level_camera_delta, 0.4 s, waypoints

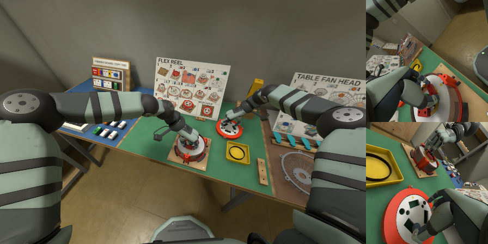R 246 485 434, -1 100 0, -100 -1 -3, 38, tips 13 4 97, 12 74 98, 5 37 62, -8 34 55. L 27 452 285, 1 100 1, -96 1 27, 18, tips 13 -19 104, 13 -60 105, 6 -38 53, -8 -36 46. Base. Camera 521, 0 72 69, 100 0 0

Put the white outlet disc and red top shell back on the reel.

R500500500500500500498t500502497i500499497m500500500r500500500 L497482501500499499506t500504500i500496500m500501504r500501504 B500500500
